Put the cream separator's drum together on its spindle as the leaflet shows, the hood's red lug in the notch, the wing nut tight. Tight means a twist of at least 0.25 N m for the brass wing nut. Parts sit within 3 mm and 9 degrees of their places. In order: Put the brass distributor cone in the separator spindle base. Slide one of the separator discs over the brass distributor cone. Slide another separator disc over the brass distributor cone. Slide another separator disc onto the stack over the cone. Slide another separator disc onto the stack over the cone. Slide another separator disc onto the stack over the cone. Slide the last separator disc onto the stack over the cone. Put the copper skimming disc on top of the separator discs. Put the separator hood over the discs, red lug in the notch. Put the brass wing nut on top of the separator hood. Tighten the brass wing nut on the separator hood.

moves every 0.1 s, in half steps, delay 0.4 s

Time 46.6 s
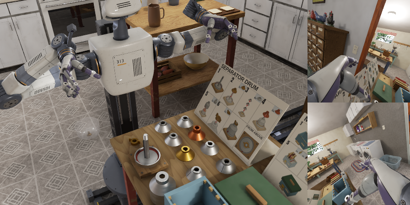C535 R435614455578544456457488410096t515488623i521606624m504606625r487607622l472604602e340642485 L563612533503553415404524511096t515512623i521394624m504394625r487393622l472396602e581640629

hold
R500496500 L500496500e500496500
R500484500e500484500 L500484500e500484500
R500468500e500468500 L500468500e500468500
R500454500e501456498 L500454500e512470474
R500446500e507452493 L500444500e529480433
R500442500e508450491 L499442497e525474435
R501450498e502452497 L500452496e508458479
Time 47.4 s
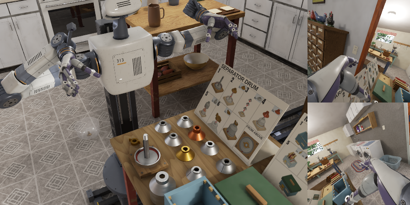C535 R435613455578544456457488411096t515488623i521606624m504606625r487607622l472604602e340641485 L563611533503553415404524511096t515512623i521394624m504394625r487393622l472396602e581639629

R500454500e499452502 L500454500e498450506
R498450503e499450502 L498450503e500452500
R499452502e499452502 L498450503e500452500
R501456498e500456500 L501456498e500456500
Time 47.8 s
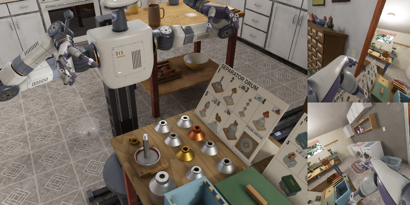C535 R435601455578544456457488410096t515488623i521606624m504606625r487607622l472604602e341632484 L563599532503553415404524511096t515512623i521394624m504394625r487393622l472396602e585634620

R501462498e499460502 L501462498e500458504
R500466500e498462503 L500466500e496458514
R499474502e491464511 L499474502e471434572
Le474450564
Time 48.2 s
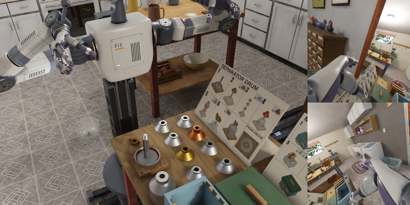C535 R435591455578544456457488411096t515488623i521606624m504606625r487607622l472604602e341622484 L563589533503553415404524511096t515512623i521394624m504394625r487393622l472396602e584624620

hold
hold
hold
hold
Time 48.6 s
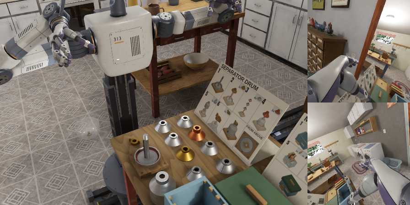C535 R435586455578545456457488410096t515488623i521606624m504606625r487607622l472604602e341614485 L563583532503553415404524511096t515512623i521394624m504394625r487393622l472396602e582614625

hold
Rm500498500
Ri498500500m500481499r500489501l500498501
Ri496500500m500456485r500458494l502476507
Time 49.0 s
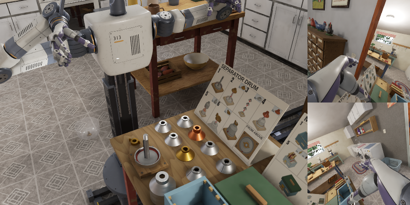C535 R435585455578545457457488410096t515488623i521606624m504606625r487607622l472604602e340613485 L563583532503553415404524511096t515512623i521394624m504394625r487393622l472396602e581611629

Ri495500500m502445462r502437467l506446496
Rm502460457r503450448l507439468
Ri498500500m502483470l505462455
Rl501490465
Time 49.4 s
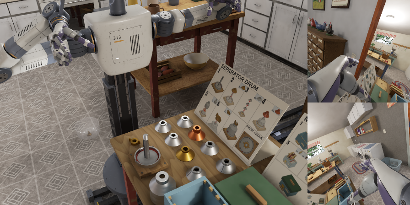C535 R435585455578544456457488411096t515488623i520606624m504593625r487599622l472602603e340613485 L563583533503553415404524511096t515512623i521394624m504394625r487393622l472396602e581611629

Rm500499494l500501487
R501500498t500501500i500499500m500500495r500501495l500501494
R507500493t500512501i500489501
R517502485t500514501i500487501
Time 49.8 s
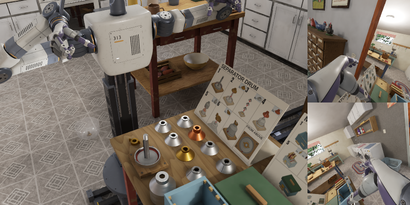C535 R435585455578544456457488411071t515488623i516605624m506544580r490539572l479537570e340613485 L563583533503553415404524511096t515512623i521394624m504394625r487393622l472396602e581611629

R531512477501498503500t500515501i500485501
R545524474504494505500t500513500i500486500 L501500498
R559540474505490508500t500513500i500487500
R571556474507486512500t500503500i500499500
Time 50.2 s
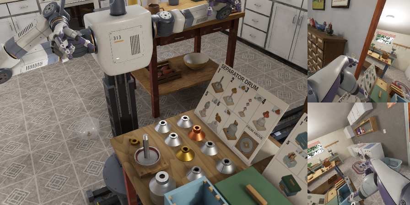C535 R435585454578544456457488411066t515491624i515601625m506544575r490540567l478539561e341613485 L563583533503553415404524511096t515512623i521394624m504394625r487393622l472396602e581611629

R578570478509484513500t500511499i500491499m500500498r500500498l500501499
R579578484509484513500t500503500i500496500m501500500r499500500l501500500
R579584491506484513500t500503500m500500501r500500501
R577586495506486513500t500506500i500493500m500500501r500500501l501500500
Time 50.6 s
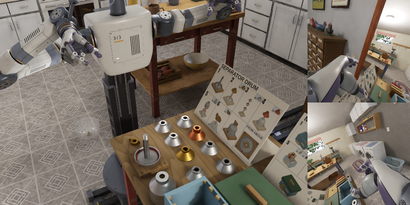C535 R446591449578549462462488408035t515512624i516581625m506544574r490540566l479539560e347615478 L563583533503553415404524511096t515512623i521394624m504394625r487393622l472396602e581611629

R573588501506486513500t501517497i502482497m500500497r500500497l500500498
R569590506505484515500t500505499i500496499m500500499r500500499l500500499
R566592511503484514500t499494501i499508501m500500501r500500501l500500501
R566594516504486512500l500500501
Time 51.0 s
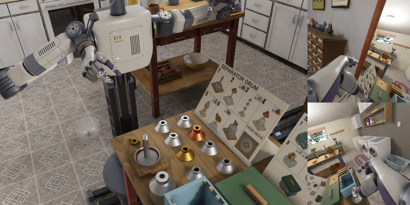C535 R462608447577558473474490404029t515516624i515577625m506543574r490540566l479539560e358621470 L563583533503553415404524511096t515512623i521394624m504394625r487393622l472396602e581611629

R563596524505486515500r500500501
R558594528505484515500
R553594532504484517500
R547594537502484515500
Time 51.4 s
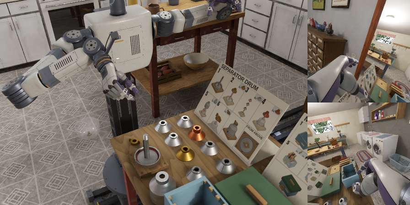C535 R476626449573566483485491401023t515521624i515573625m506543574r490540566l479539559e368628466 L563583533503553415404524511096t515512623i521394624m504394625r487393622l472396602e581611629

R544594542502482515500
R539590546502482515500
R541586543502484515500
R548586533501484517500
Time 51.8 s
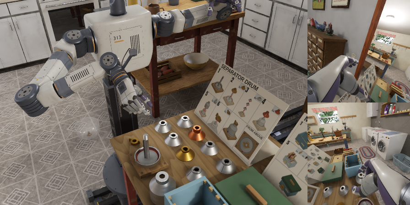C535 R487646455567574493497493400028t514517625i515577626m506543574r490540566l479539560e377636464 L563583533503553415404524511096t515512623i521394624m504394625r487393622l472396602e581611629

R555586521501482517500
R564588515501482517500
R566586511501482517500
R569586511499484516500
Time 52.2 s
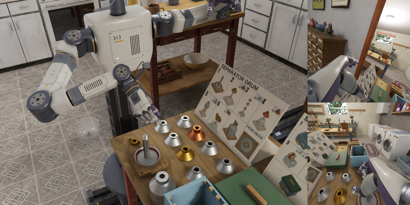C535 R495665464559581501509495401028t514517625i515577626m506543574r490540566l479539560e386644464 L563583533503553415404524511096t515512623i521394624m504394625r487393622l472396602e581611629

R566584509498484515500
R561582508498486515500
R550572508498488511500
R536562506498492506500
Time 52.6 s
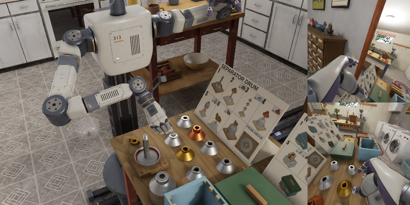C535 R508683468547588508523497403028t514517625i515577626m506543574r490540566l479539560e398650464 L563583533504553415404524511096t515512623i521394624m504394625r487393622l472396602e581611629

R521552504
R512540500
R504526500500500500500
hold
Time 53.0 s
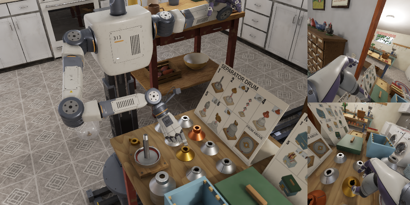C535 R518697470539592511531498405028t514517625i515577626m506543574r490540566l479539560e410654467 L563583533503553415404524511096t515512623i521394624m504394625r487393622l472396602e581611629

hold
hold
R499510497
R498520496
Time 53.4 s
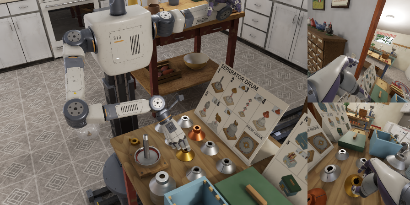C535 R521706470537592511533498406028t514517625i515577626m506543574r490540566l479539560e413658469 L563583533503553415404524511096t515512623i521394624m504394625r487393622l472396602e581611629

R497524498
R498520499
R500516500
R500512500
hold
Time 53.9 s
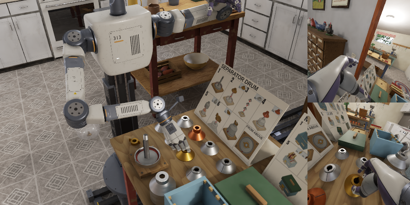C535 R521708470537592511533498406028t514517625i515577626m506543574r490540566l479539560e413659469 L563583533503553415404524511096t515512623i521394624m504394625r487393622l472396602e581611629

hold
Rt501507500i500494500
hold
Rt500506500i500494500
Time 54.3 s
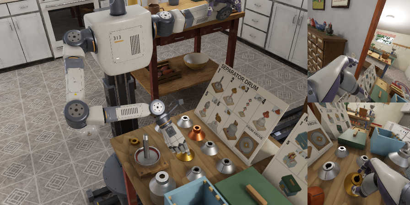C535 R521712470537592511533498406028t514517625i515577626m506543574r490540566l479539560e413660470 L563583533503553415404524511096t515512623i521394624m504394625r487393622l472396602e581611629

Rt500500499i500494500
Rt500501500i500499500
Rt500506499i500495499m500500499r500500499
Rt501512498i501492498m500500497r500500497l500500498
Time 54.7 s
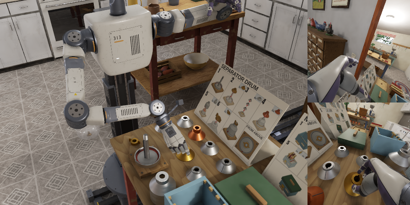C535 R521712470537592511533498406024t515520625i515574626m506543574r490540566l479539560e413660470 L563583533503553415404524511096t515512623i521394624m504394625r487393622l472396602e581611629

Rt501514497i501489497l501500497
Rt501512497m500500497r500500497
Rt501513497i501488497m500500497r500500497l501501497
Rm500500497r500500497
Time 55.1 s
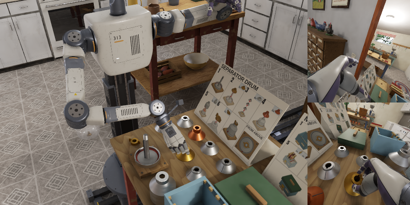C535 R521712470537592511533498406020t515521625i515570626m506543574r490540566l479539560e413660470 L563583533503553415404524511096t515512623i521394624m504394625r487393622l472396602e581611629

Rm500500497r500500497l500500498
Rm500500497r500500497l500500498
hold
R500494500m500500497r500501498l500501498
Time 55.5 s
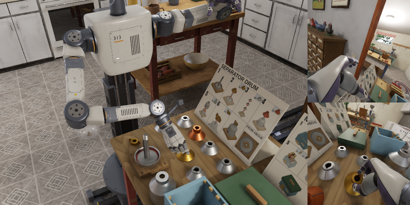C535 R521712470537592511533498406017t515524624i515569625m506544570r490540562l479540556e413660470 L563583533503553415404524511096t515512623i521394624m504394625r487393622l472396602e581611629

R500486500
R500472500500502500500
R497458501500506500500m500501498r499501499l500501499
R494444501500514500500
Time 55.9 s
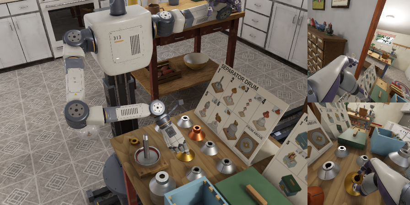C535 R521712470537592511533498406017t515524624i514569625m507544566r490540559l479540553e413660470 L563583533503553415404524511096t515512623i521394624m504394625r487393622l472396602e581611629

R488436500500526500500
R481434500500536500500r500501499e520478491
R475436498500540500500e523458482
R469440497500540500500e522440476 Le499498502
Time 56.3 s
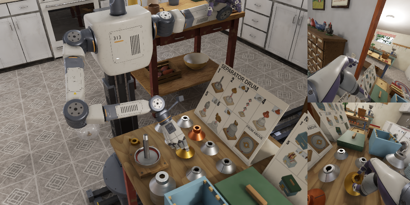C535 R521707470537592511531498405018t515524624i514569625m507544564r490541558l478541552e413658469 L563583533503553415404524511096t515512623i521394624m504394625r487393622l472396602e581611629

R463444495500540500500e521432475
R458446495501540503500e517432477
R457448494501540503500e516430479
R455448493502540501500e518426483
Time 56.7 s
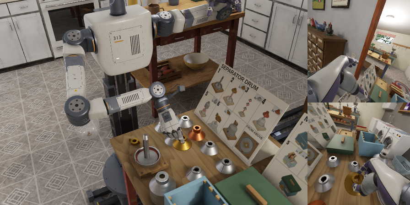C535 R516693469539592501507498400018t515524624i514569625m507545563r490542556l478541551e416653467 L563583533503553415404524511096t515512623i521394624m504394625r487393622l472396602e581611628

R456448491500540500500e514428485 Le502502497
R456448491499540502500e512430489
R455450493501540503500e514428492
R450454492502540501500e506428494 Le500500500
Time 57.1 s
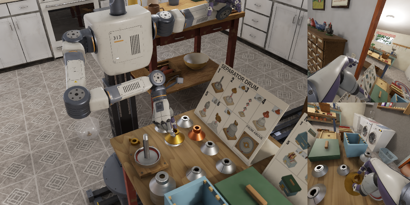C535 R508682467538592490479498402018t515524624i514569625m507545563r490542556l478541551e420640462 L563583533503553415404524511096t515512623i521394624m504394625r487393622l472396602e580611629

R447462490502540501500e499430494
R441474488501540503500e492440497
R437486488499540502500e485446498
R439496487500536500500e484454499 Le499498502
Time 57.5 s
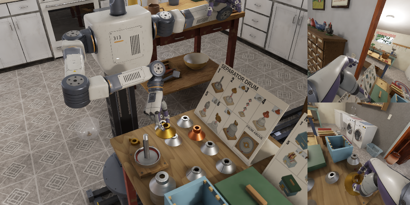C535 R499672465534592480453498412018t515524624i514569625m507545563r490542556l478541551e422626460 L563583533503553415404524511096t515512623i521394624m504394625r487393622l472396602e581612628

R447504490502528501500e486464500
R461512494502520501500e488472500 Le496496507
R476518497e494482501
R489516498e499490502
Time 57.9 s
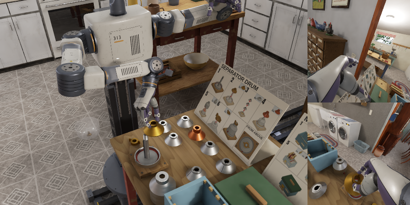C535 R487667463527592471431498428018t515524624i514569625m507545563r490542556l478541551e420613459 L563583533503553415404524511096t515512623i521394624m504394625r487393622l472396602e581612628

Le500500500
hold
hold
hold
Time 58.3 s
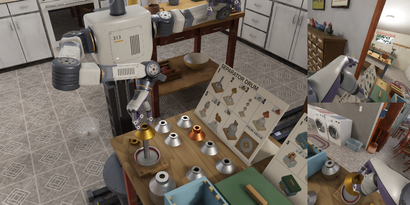C535 R479670461524592469423498436018t515524624i514569625m507545563r490542556l478541551e418607459 L563583533503553415404524511096t515512623i521394624m504394625r487393622l472396602e581611629

R500502500500506500500
R502504501500510500500e518494505
R502508501500508500500e518486505 Le500500500
R501510503e510482504
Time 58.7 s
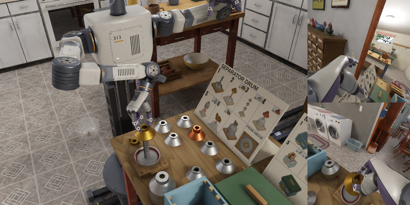C535 R479671461524592469423498436018t515524624i514569625m507545563r490542556l478541551e418607459 L563583533503553415404524511096t515512623i521394624m504394625r487393622l472396602e581611629

R500512500500502500500e511488505
R500512500e510488504
R500516500e510492504 Le499498502
R500520500e508490503
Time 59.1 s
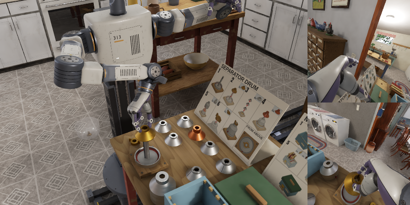C535 R479672461522592468420498440018t515524624i514569625m507545563r490542556l478541551e420606459 L563583532504553415404524511096t515512623i521394624m504394625r487393622l472396602e580610630

R500524500e516488505
R499528502e517486506 Le499498502
R499532502e514496504
R500538500 Le503504495
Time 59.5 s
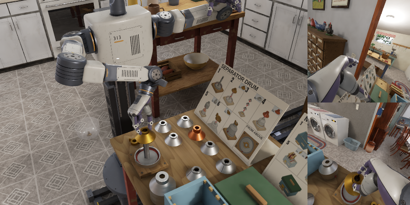C535 R479675461522592468420498441018t515524624i514569625m507545563r490542556l478541551e422604460 L563583533503553415404524511096t515512623i521394624m504394625r487393622l472396602e581612628

R500544500
R500550500
R499554502
R499554502
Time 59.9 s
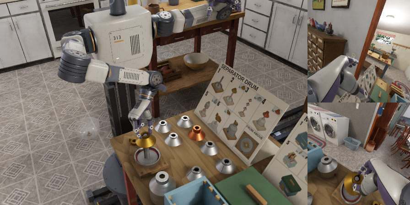C535 R479682461522592468420498441018t515524624i514569625m507545563r490542556l478541551e425602461 L563583533503553415404524511096t515512623i521394624m504394625r487393622l472396602e581612628

R500552500e504546498
R500546500e501544498
R500538500
R499532502
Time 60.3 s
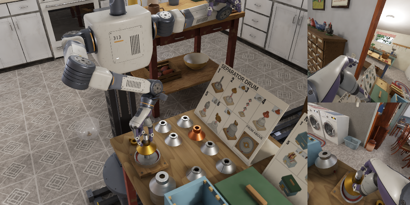C535 R479691461522592468420498441018t515524624i514569625m507545563r490542556l478541551e427608461 L563583533503553415404524511096t515512623i521394624m504394625r487393622l472396602e581611629

R499524502
R500516500t501509498i502491498r500501499
R500508500t500503500i500497500r500501500
Rt500499500i500501500r500499500
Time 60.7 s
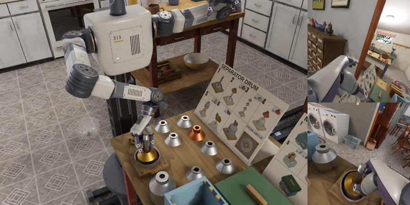C535 R480701461522592468420498441018t515524624i514569625m507545563r490542556l478541551e428616461 L563583532503553415404524511096t515512623i521394624m504394625r487393622l472396602e581611629

Rt500497500i500503500r500499500
Rt500495500i500505500
Rt500494500i500506500m500499505r500500503l500499501
Ri500504500m500498507r500499504l501498506
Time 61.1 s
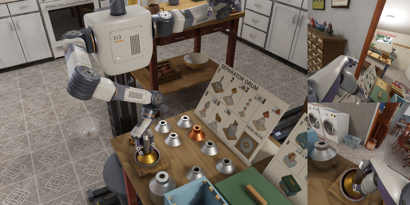C535 R480704461522592468420498441019t514523624i515570626m507545563r490543556l478541551e429618461 L563583533503553415404524511096t515512623i521394624m504394625r487393622l472396602e581611629

Rm500499508r500499508
Rm500500506l500499502
Rm500501504r500500504l500500502
Rr500500502
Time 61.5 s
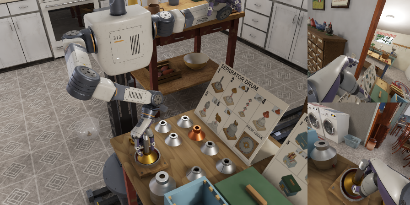C535 R479704461522592468420498441027t514518624i514576625m507544566r490541558l478541552e429618461 L563583533503553415404524511096t515512623i521394624m504394625r487393622l472396602e581611629

hold
Rm500500501l500500502
hold
R500492500
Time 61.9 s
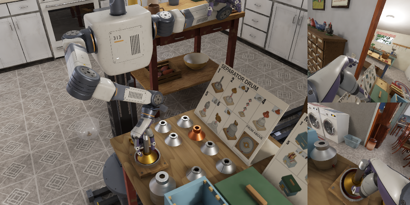C535 R479704461522592468420498441029t514516624i515577625m507544573r490540565l478539557e429618461 L563583533503553415404524511096t515512623i521394624m504394625r487393622l472396602e581611629

R499478502
R498458503l501500500
R498438503
R497420505
R496404507e485422502
R502398504500498500500e489406510
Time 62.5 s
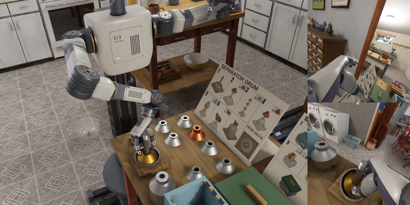C535 R479702462522592468420498441029t515516624i515577625m507544574r490540566l478539559e429617461 L563583533503553415404524511096t515512623i521394624m504394625r487393622l472396602e581611629

R518402497500496500500e496416514 Le501502498
R546434484500492500500
R574484469500490500500
R593522458500486500500e551530509
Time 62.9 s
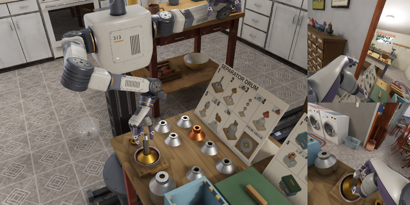C535 R479687463522592468420498440029t515516624i515577625m507544574r490540566l479539559e426607461 L563583533503553415404524511096t515512623i521394624m504394625r487393622l472396602e581611629

R600538455500486500500e557544510
R599540456500486500500e560546514
R598542458498484499500
R595542459498484499500
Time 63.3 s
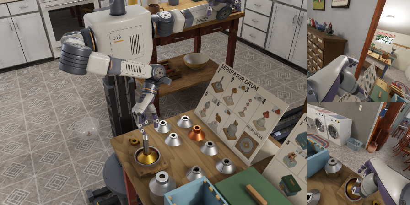C535 R484673461523592469422498437029t515516624i515577625m507544574r490540566l479539559e428596463 L563583533503553415404524511096t515512623i521394624m504394625r487393622l472396602e581611629

R595548459498484499500e558560525
R589556462499486497500e545586522 Le500500500
R573568468499486497500e530604519
R551570476498488499500e520602520
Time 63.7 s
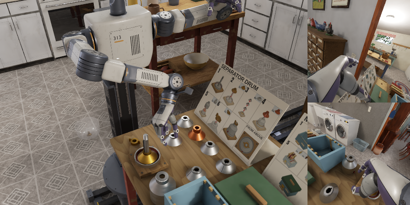C535 R507681451526592472429498429029t515516624i515577625m507544574r490540566l479539559e440605466 L563583533503553415404524511096t515512623i521394624m504394625r487393622l472396602e581611629

R530568486498492499500e510592521 Le499498502
R517558492e503572518
R507546497498498499500e503550514
R503530499e499532509
